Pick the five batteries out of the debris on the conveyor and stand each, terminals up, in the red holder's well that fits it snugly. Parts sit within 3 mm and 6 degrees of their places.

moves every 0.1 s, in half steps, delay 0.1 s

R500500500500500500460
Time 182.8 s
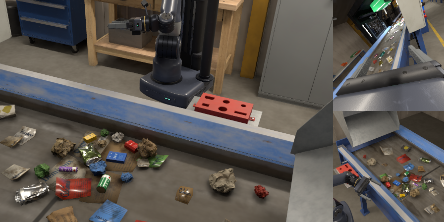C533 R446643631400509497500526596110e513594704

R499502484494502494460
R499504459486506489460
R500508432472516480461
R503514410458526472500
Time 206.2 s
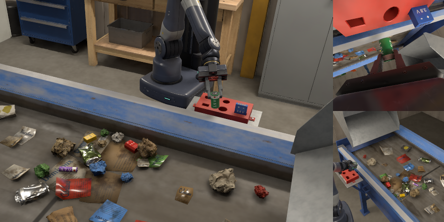C533 R556685562510553416599488504032e519591658

R547518536500470517500
R524512518501484507500
R506502506501496501500
R499498501500500500500
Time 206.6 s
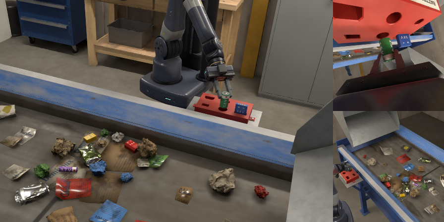C533 R565688568519555418597499523032e521591659

hold
hold
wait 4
R496498499
hold
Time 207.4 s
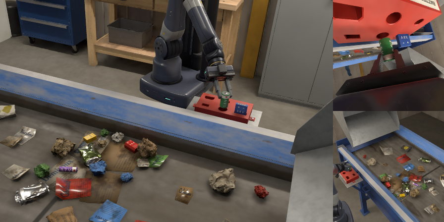C533 R565688568519555418597499522032e521591659

hold
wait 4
R497508503501500499500
R496516504
R497516503501500499500
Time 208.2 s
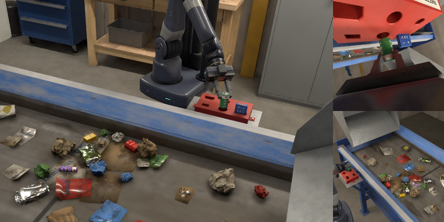C533 R565689568519555419597499522032e521591658

R497514503
R499512501
R499514501
R499518501
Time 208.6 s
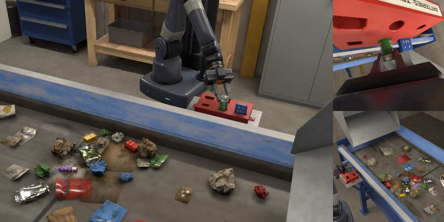C533 R564692568520555419597498522032e523592656

R499520501
R499522501
R499520501
R500510503
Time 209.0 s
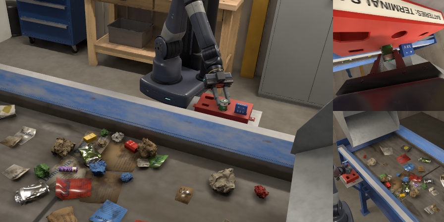C533 R564697568519555419598498522032e526593652

hold
hold
R499502501501498499515
R499502501501498499513
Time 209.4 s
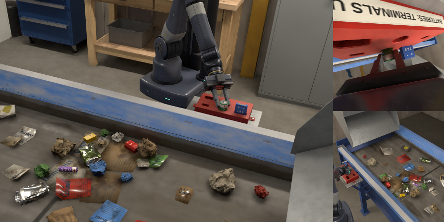C533 R564698568519555419598498522032e527594651

hold
hold
hold
hold
R497478503
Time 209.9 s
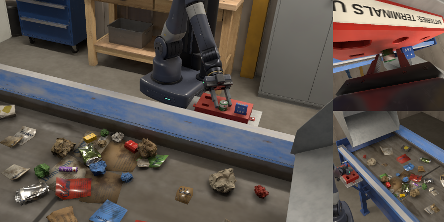C533 R565699568520556419597498523045e527594651

R493456499499502501489
R470442487493504510500
R445442473487506521500
R403452453486510537500
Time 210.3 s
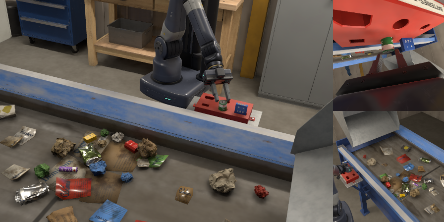C533 R562690567516554417598503522034e522592656

R381478446491512551500
R379494443497514559500
R386500447503512562500
R388502453510510564500
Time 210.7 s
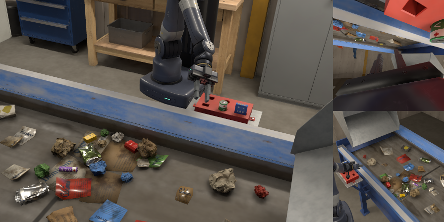C533 R537685555490551415590540514034e519591656

R394504456517510562500
R400506459521510558500
R403508461525508557500
R404510463532506555500
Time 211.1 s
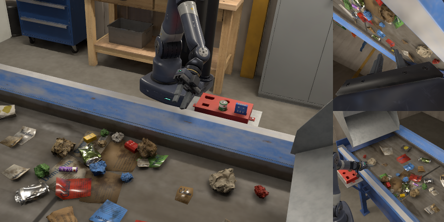C533 R515686545463551423565574517034e519594647

R405512464537506551500
R410512466541506547500
R411512467544504541500
R414512467547504536500
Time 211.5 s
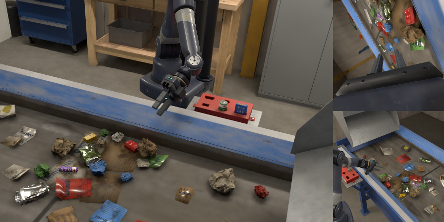C533 R496689537441553439537585539034e518598634

R414514467548502531500
R415516469549498524500
R415516469551496520500
R417518467549492513500
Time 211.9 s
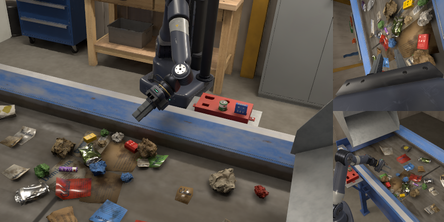C533 R477692530430558460520571568034e514605622

R418520466548490509500
R415520466545484503500
R414524461545480500500
R410526460542478497500
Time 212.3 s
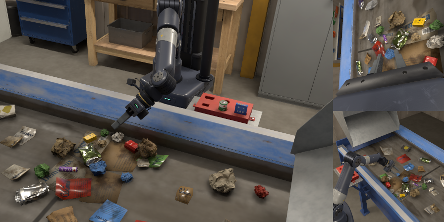C533 R459697522430567475509543590034e507614611

R410530457538478496500
R404534457538480493500
R405540459538482493500
R414542461530484493500
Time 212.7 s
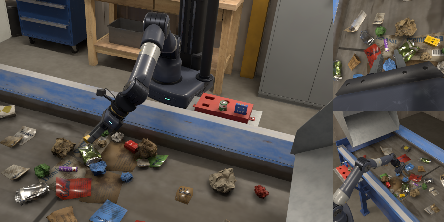C533 R439704512436576487497514599034e495629599

R428540467520488494500
R448530476511490497500
R468522484506492497500
R482510493
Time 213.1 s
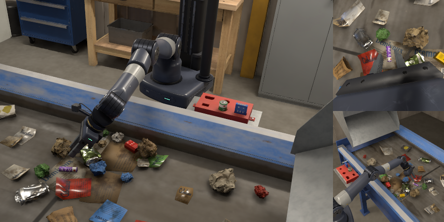C533 R425713505440580493488500599034e485652590

hold
hold
hold
hold
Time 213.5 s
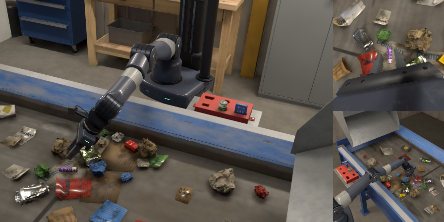C533 R424714504440580492487500599034e484657589

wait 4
R501498504
hold
hold
hold
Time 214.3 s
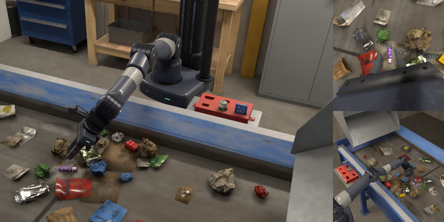C533 R424714504440580492487500599034e484657589

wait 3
R503522497
R506546492
R506562494
R501558499
R500548503
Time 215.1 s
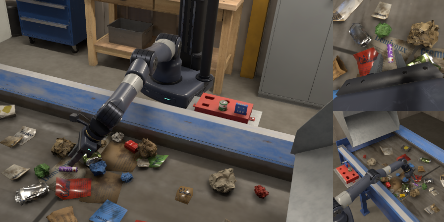C533 R425722503440580493487500599034e484663588

R500532503
R500514503
hold
hold
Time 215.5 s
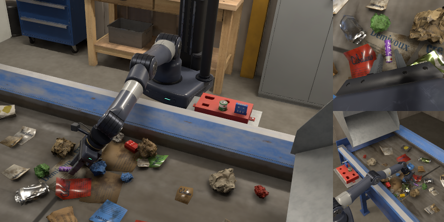C533 R425730503440580493487500599034e484667587

R500498503500500500466
hold
hold
hold
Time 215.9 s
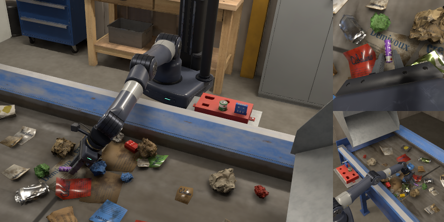C533 R425730503440580493487500599022e484667587

hold
hold
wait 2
R500478503
R500456503
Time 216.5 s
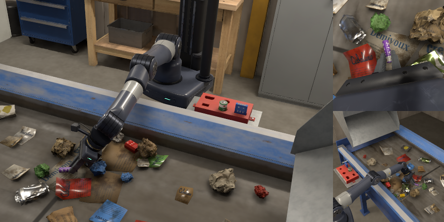C533 R425730503440580493487500599017e484667587

R500436503
R500430503
R500436503
R500456503
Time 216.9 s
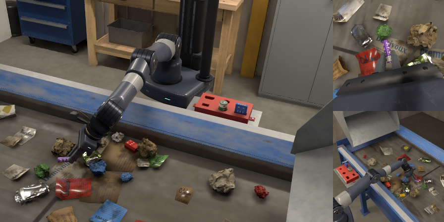C533 R425717503440580492487500599017e484662588

R500476503
hold
hold
hold
R508472506496500496500
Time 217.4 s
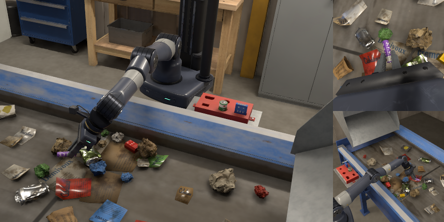C533 R425713503440580493487500599017e485660588

R517444509490498490500
R534412514483492483500
R551398520477488477500
R568388526466486474500
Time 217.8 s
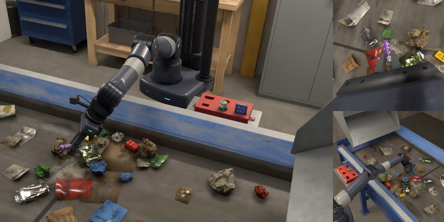C533 R429702504446583485485507599017e485644593

R580392530459484473500
R593400537453486470500
R602410543453492467500
R609420547461498463500
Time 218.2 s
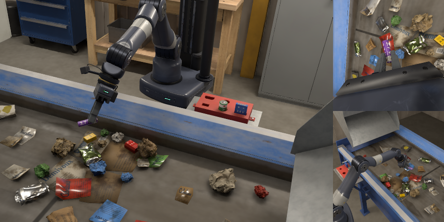C533 R446679510466583455479540589017e491613615

R617430550469500460500
R621442554476500456500
R624450557482500453500
R627460557487500450500
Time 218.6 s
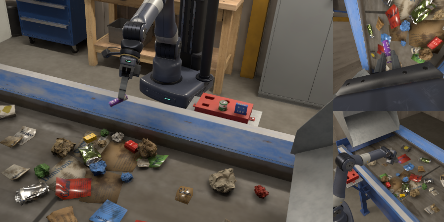C533 R471664521488575435495565576017e500597637

R633466560492498449500
R631476561496498448500
R635482563497498446500
R633490563499496448500
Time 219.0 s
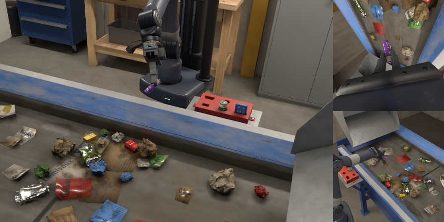C533 R499656533515569429520568570017e506591654

R634494564503496449500
R634502564506496449500
R631510564509496452500
R631520564512496455500
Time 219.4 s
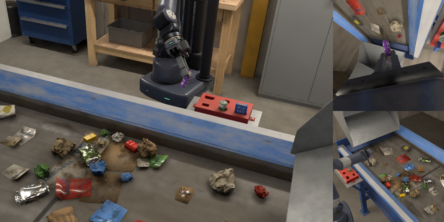C533 R527655547540559430543555571017e509589666

R627526563514498460500
R626536564519498465500
R623546564523496469500
R619560560526496475500
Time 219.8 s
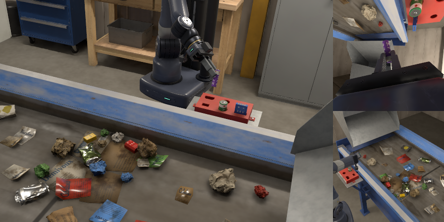C533 R555661561556552435556533576017e510589671

R610570557527496482500
R597580553528498489500
R582584546527498493500
R558574533523498497500
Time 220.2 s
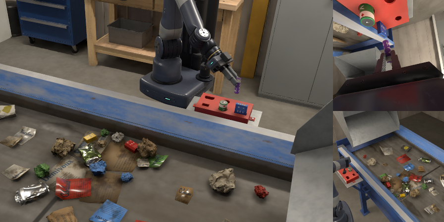C533 R578676573564555446559510580017e514590664

R534552520517500500500
R516528510508500500500
hold
hold
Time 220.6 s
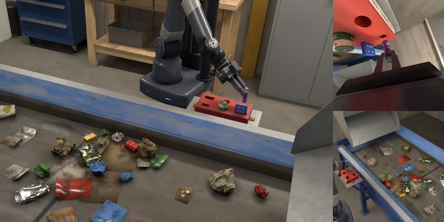C533 R587688578565560453559499581017e520591656

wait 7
R497498500
hold
hold
hold
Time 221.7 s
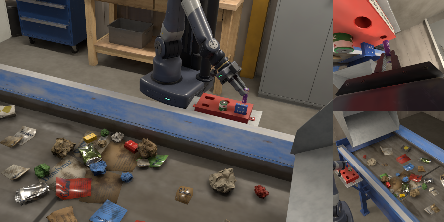C533 R587688577565560454559499581017e520591656

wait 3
R499508499
R496516496
R496518496
R497514500
R499514501
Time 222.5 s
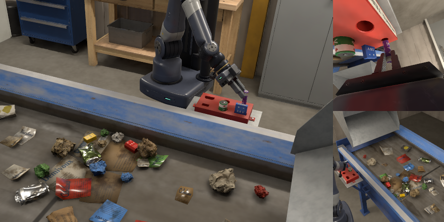C533 R586691577565560454559499581017e521592653

R499516501
R499518501
R499520501
R499520501
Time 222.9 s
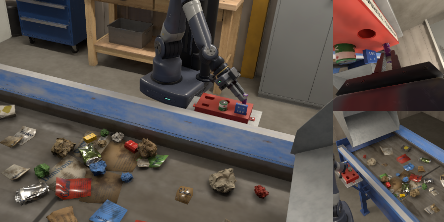C533 R586694577565560454559499581017e523593650

R499520501
hold
R499502501
hold
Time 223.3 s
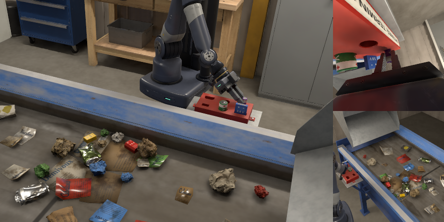C533 R586698577565561454559499581017e524594647

hold
R499500501500502500515
R499500501500502500513
hold
hold
